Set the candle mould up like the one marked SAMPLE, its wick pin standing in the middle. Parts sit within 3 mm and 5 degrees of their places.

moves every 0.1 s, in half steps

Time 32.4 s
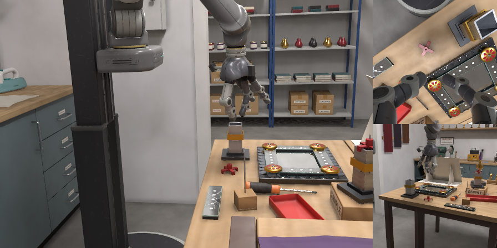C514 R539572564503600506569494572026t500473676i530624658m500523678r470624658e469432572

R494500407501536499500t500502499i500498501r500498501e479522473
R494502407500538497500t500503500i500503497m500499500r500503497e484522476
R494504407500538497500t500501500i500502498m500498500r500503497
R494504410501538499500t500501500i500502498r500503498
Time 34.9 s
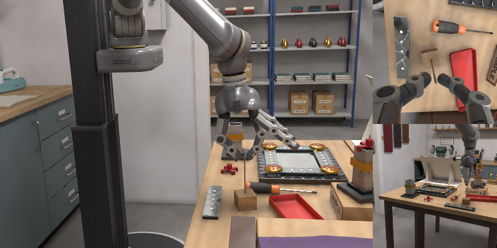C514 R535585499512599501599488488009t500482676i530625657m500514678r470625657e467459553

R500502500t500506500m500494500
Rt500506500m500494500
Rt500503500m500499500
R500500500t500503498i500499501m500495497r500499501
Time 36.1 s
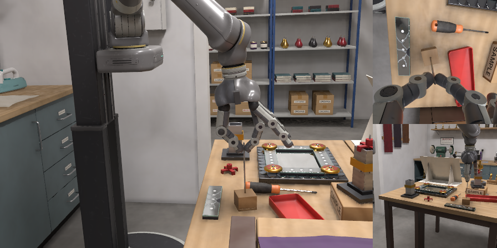C514 R535578498512599500598488488000t500487675i530609669m500509678r470607670e466454555

R499438518500510500500i500494504r500492505
R502436538501518501500i500494503e490444533
R506442565501524501500
R506452588500528500500
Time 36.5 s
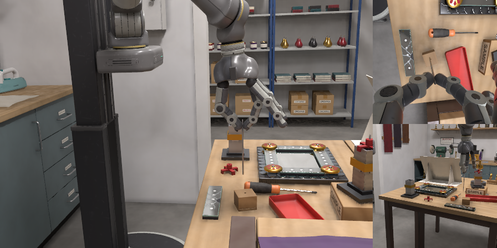C514 R535565506512599499596488475000t500487675i530600674m500509678r470600675e465442562

R507460599500528500500i500497501
R507468605501528501500i500496502
R508476606501530501500
R508480606501530501500i500497501
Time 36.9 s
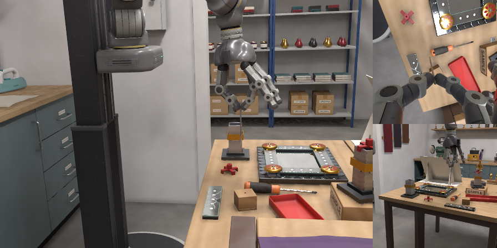C514 R536558526512599496589487457000t500487675i530597675m500509678r470599675e467426577

R507480607501528501500e512452565
R507482607501528501500e513458564
R508486606501530501500e516462566
R509488607501530501500e516466566
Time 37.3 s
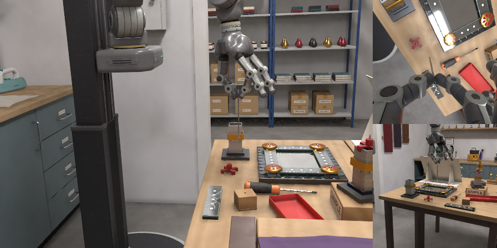C514 R538554553510599493575488436000t500487675i530595676m500509678r470599675e470416593

R507488607501528501500e513470566
R507490607501528501500e512474565
R508494609501528501500e512480562
R508496606501528501500e510484555
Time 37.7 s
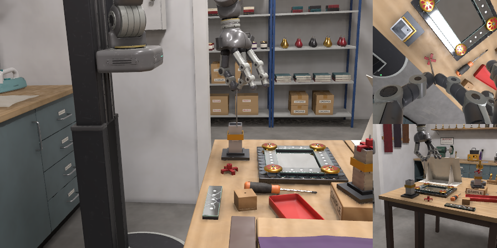C514 R540551576508599491560488421000t500487675i530595676m500509678r470599675e473410608

R508498600501528501500
R508500592501526501500
R506506579501522501500
R505514564501516501500
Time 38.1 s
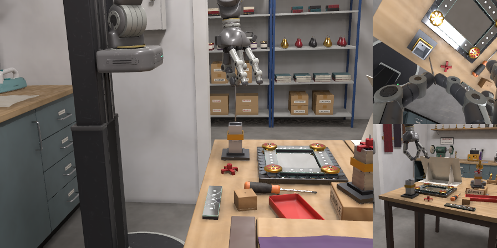C514 R541552597505599490543489410000t500487675i530595676m500509678r470599675e476408617

R502530541501508501500
R502546521
R501552507501500499500
R500550503
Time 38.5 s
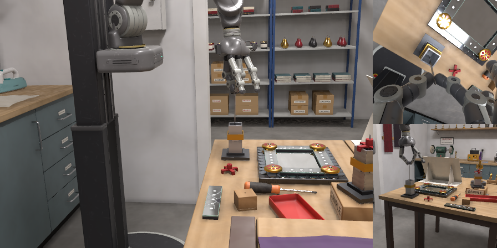C514 R542561603504599490539489409000t500487675i530595676m500509678r470599675e483411617

R499540501
R500528500
R500512500
hold
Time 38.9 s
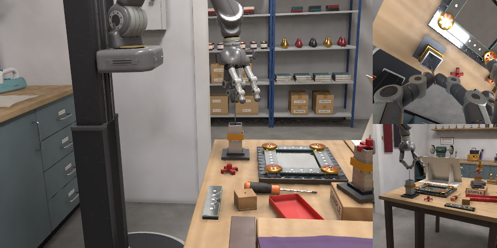C514 R542567603504599490539489409000t500487675i530595676m500509678r470599675e488413615

R497500500
hold
hold
hold
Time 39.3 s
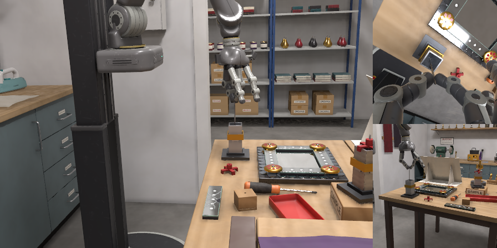C514 R542567603505599490539489409000t500487675i530595676m500509678r470599675e488413615

hold
hold
hold
R501516499
R501534499497500500500e531518494
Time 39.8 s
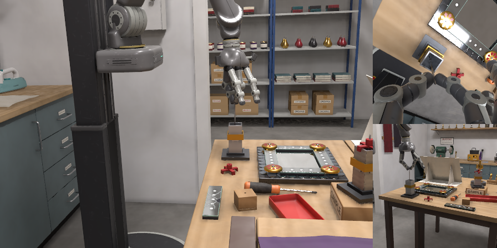C514 R542570603505599490539489409000t500487675i530595676m500509678r470599675e490414615

R501544499
R501544499499500499500
R500538500
R500530500
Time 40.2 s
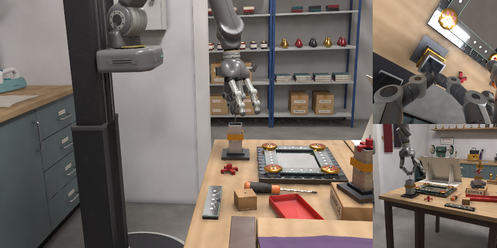C514 R542579603505599489539488409000t500487675i530595676m500509678r470599675e498419614

R500522500
R500516500
R500512500
R500508500
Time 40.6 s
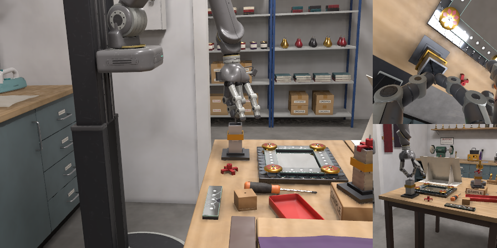C514 R542582602505599489539488409000t500487675i530595676m500509678r470599675e502422615

R500504500
hold
hold
R499506501
R500512500
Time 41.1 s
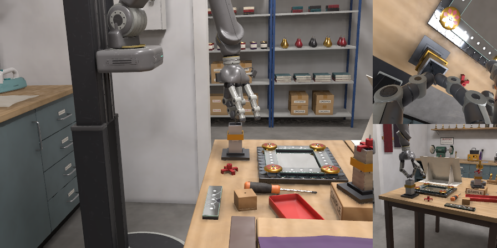C514 R542583603505599489539488409000t500487675i530595676m500509678r470599675e503422615

R500514500
R500512500
R500506500
hold
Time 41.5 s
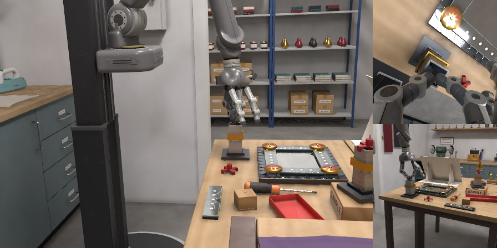C514 R542586603505599489539488409000t500487675i530595676m500509678r470599675e505424616

hold
Rt500504498m500492496
R500498500t500502500m500497499
Rt500499500m500501500
Rt500498500m500502500
Rt500497500m500503500
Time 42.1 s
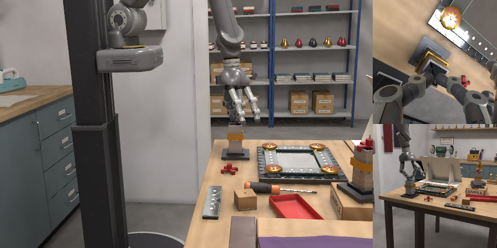C514 R542585603505599489539488409002t500485676i530595676m500510678r470599675e505424616

Rt500496500m500504500
Rt500495500i500514493m500506500r500512492
Rt500497500i500520489r500515491
Ri500519488r500516490
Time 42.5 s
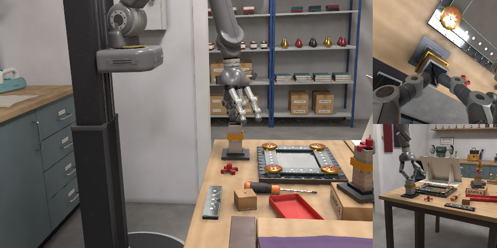C514 R542585603505599489539488409012t500481676i530607670m500516678r470609669e505424616

Ri500515489r500513490
Ri500511491r500507494
R500496500r500508493
R500480500i500504497r500507494
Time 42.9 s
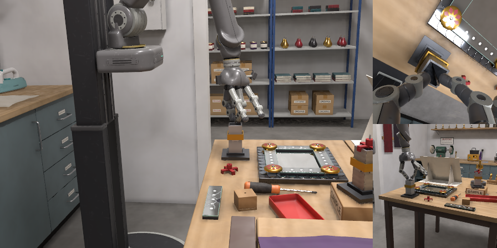C514 R542585603505599489539488409014t500480676i530622659m500517678r470618662e505424616

R499464499r500505496
R499452496500506500500r500504496
R497448489500512500500t500496500m500504500r500502498
R490456465501520501500t500491500m500509500
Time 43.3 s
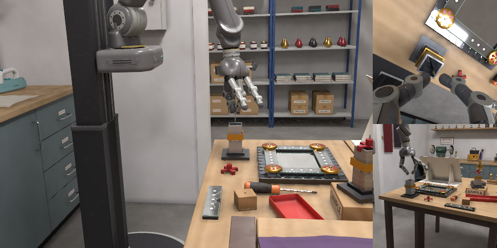C514 R542577602505599488536487408014t500480676i530625657m500517678r470624658e496418615

R484472439503528503500t500492500
R482500424504532501500
R482528421503534500500e504524448
R482548429503536500500e522536446
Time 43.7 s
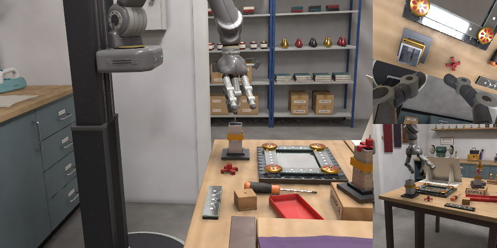C514 R538575586501599490512490401030t500472676i530624657m500526678r470625657e492419606

R485558435503536500500
R487566442503534500500
R487570448501534499500
R488568452500532500500
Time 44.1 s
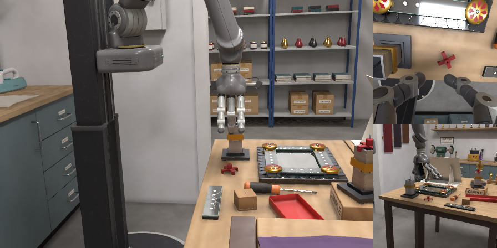C514 R535589573499600493485493401031t500472676i530624657m500526678r470625657e500429595

R488564458500530500500
R490556465501526499500
R493548470500522497500
R494536477499518499500
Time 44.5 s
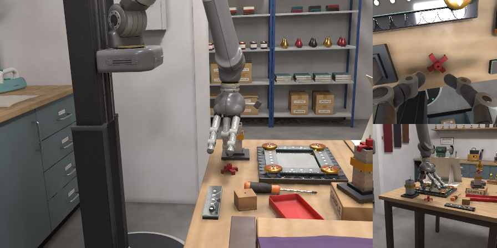C514 R532602565498600494465494406031t500472676i530624657m500526678r470625657e505440587

R497524486500512500500
R499512493
hold
R500500500499500499500
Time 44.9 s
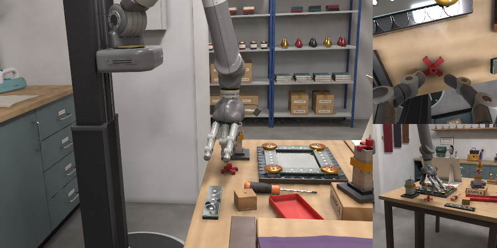C514 R532605563497600495460494408031t500472676i530624657m500526678r470625657e506443585

hold
hold
R499514499
R500530500
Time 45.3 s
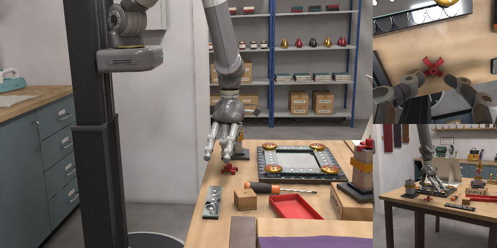C514 R532606563498600494460494409031t500472676i530624657m500526678r470625657e507444586

R501536501
R501534501t500505500m500495500
R499528501
R499520501t500505500m500494500
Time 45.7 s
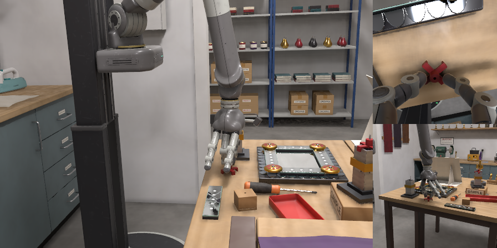C514 R532614563498600494460494409025t500475676i530624657m500523678r470625657e511450584

R500510500t500505500m500494500
Rt500505500m500494500
Rt500505500m500494500
Rt500501499m500498499
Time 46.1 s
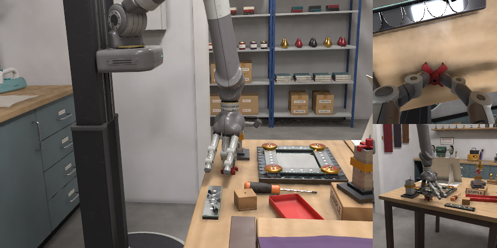C514 R532615563498600494460494409015t500479676i530624657m500517679r470625657e511451584

Rt500503498i500499501m500494497r500498502
Rt500507497i500495504m500489495r500493506
Rt500509497i500491507m500486495
Ri500492506m500487495r500492506
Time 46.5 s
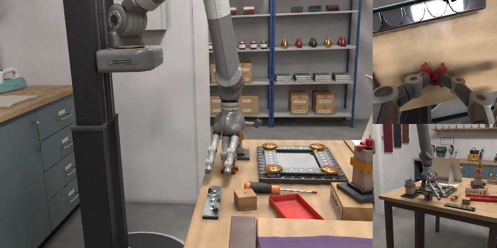C514 R532615563498600494460494409013t500480675i530618663m500516678r470618662e511451584

R499496501i500492506r500492506
R499480501500502500500i500492505r500492506
R500460503500506500500i500492505r500492505
R500442514500512500500i500492505r500492505e473450516
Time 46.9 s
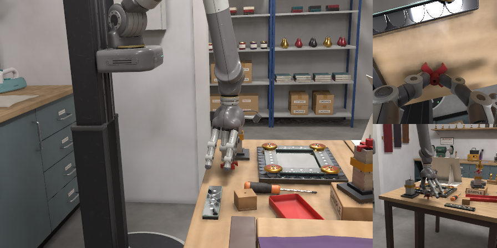C514 R532609564498600494457494410013t500480675i530608669m500516678r470608669e510447585

R503428525500518500500i500492505r500492505
R503420540501522501500i500492505r500492505
R506416554501522501500i500492504
R509416562500524500500
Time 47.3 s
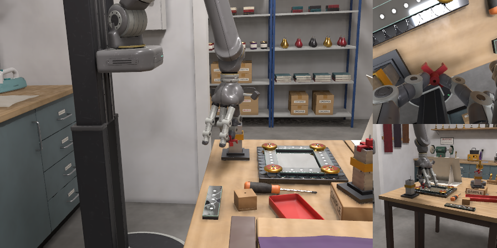C514 R533591574497600495443494418013t500480675i530598675m500516678r470600675e503433595

R512418568500524500500
R513426572501524501500i500497501
R516434575501524501500
R518446573501522501500
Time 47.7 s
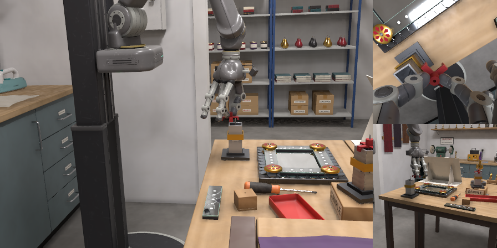C514 R536575589496600495429494430013t500480675i530595676m500516678r470599675e498420611

R519458569501518501500e482474544
R519470558501516501500
R516478547501512501500
R514486537501508501500
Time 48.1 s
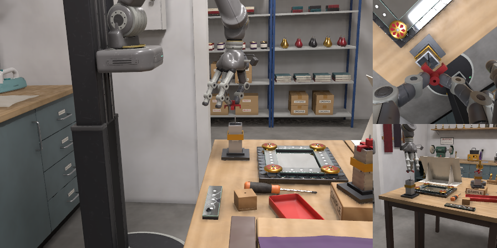C514 R540569601495600496421493439013t500480675i530594676m500516678r470599675e495416620

R512492525500506500500
R506496514
hold
R499500499503500500500
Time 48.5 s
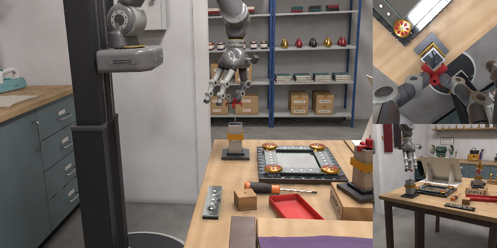C514 R541568604495600496420494440013t500480675i530594676m500516678r470599675e495415622

hold
hold
R503512494
R504526487
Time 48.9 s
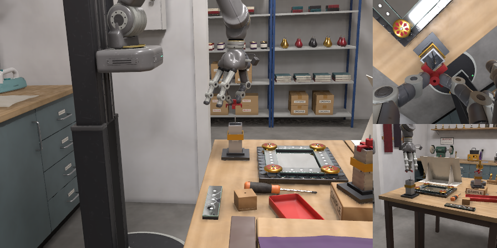C514 R541570603495600497420494440013t500480675i530594676m500516678r470599675e496416621

R504532484
R504530484
R500524492
R500518497
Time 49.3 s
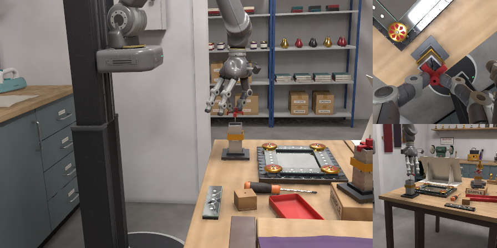C514 R542576601495600497420494440013t500480675i530594676m500516678r470599675e501420618

R500514500
R500512500
R500510500
R501512501
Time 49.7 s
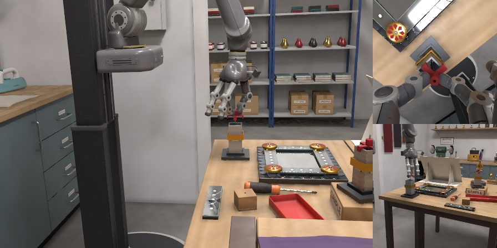C514 R542579600495600497420494440013t500480675i530594676m500516678r470599675e503422618

R500516506
R500518508
R501518507
R501516504
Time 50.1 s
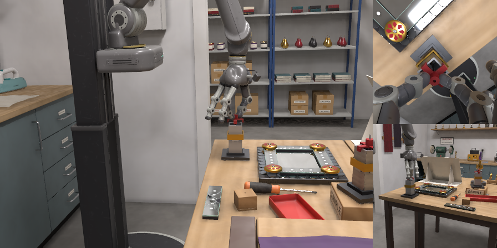C514 R542583602495600497420494440013t500480675i530594676m500516678r470599675e506424618

R500514503
R500512500
R500512500
R500512500
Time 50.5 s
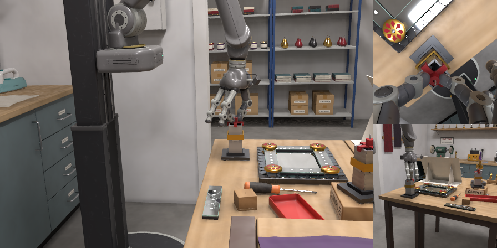C514 R542586602495600497420494440013t500480675i530594676m500516678r470599675e508426617

hold
hold
Rt500506498m500491497
R500500500t500502499m500497499
Rt500499500m500501500
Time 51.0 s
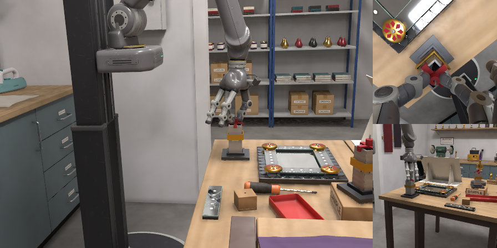C514 R542586602495600497420494440014t500480675i530594676m500517678r470599675e509426617

Rt500498500m500502500
Rt500496500m500503500
Rt500496500m500503500
Rt500496500
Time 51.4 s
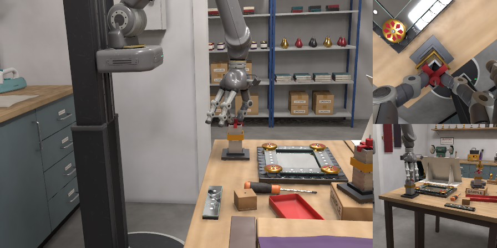C514 R542586602495600497420494440020t500477675i530594676m500521678r470599675e509426617

R500496500
R500482500t500497500
R500466500t500500501i500511494m500501499r500509494
R500450500i500517491m500502500r500514491e460470503
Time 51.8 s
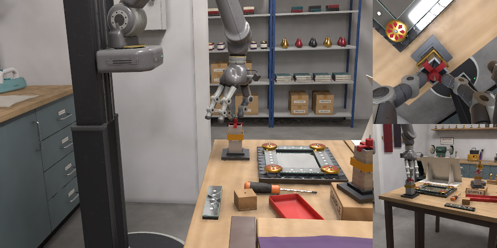C514 R542582602495600497420494440024t500474675i530597675m500521678r470601674e506424618

R500442500i500517490r500516490
R499442499i500515490r500515489
R499446501i500513491r500511491
R500454500i500509493r500505496
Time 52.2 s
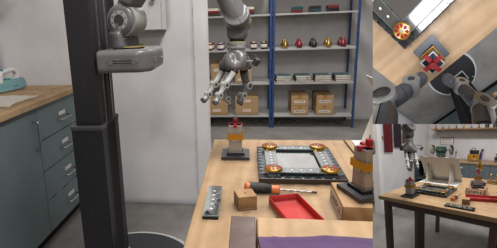C514 R542570602495600496420494440024t500475676i530618662m500523678r470618663e496416621

R500466500i500506495r500503497
R500482500r500505496
Ri500503497r500504496
Ri500505496
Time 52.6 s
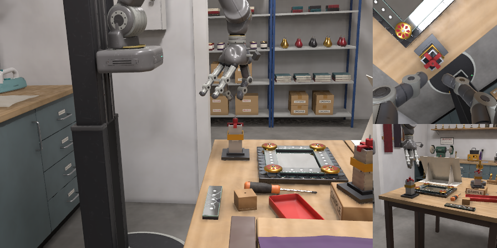C514 R542565602495600497420494440024t500475676i530620661m500523678r470623658e493414622

hold
hold
hold
hold
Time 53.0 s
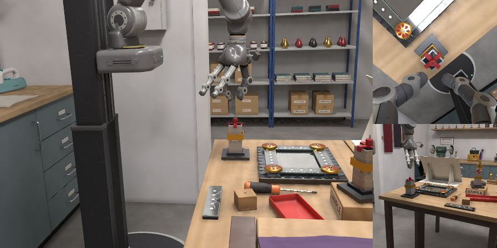C514 R542565602495600497420494440024t500475676i530623658m500523678r470625657e493414622

hold
hold
hold
hold
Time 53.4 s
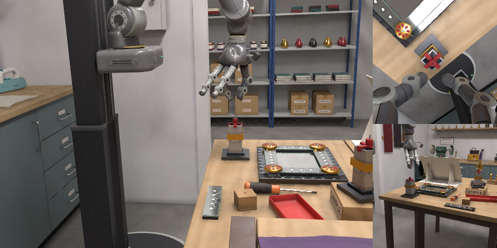C514 R542565602495600497420494440024t500475676i530623658m500523678r470625657e493414622

done
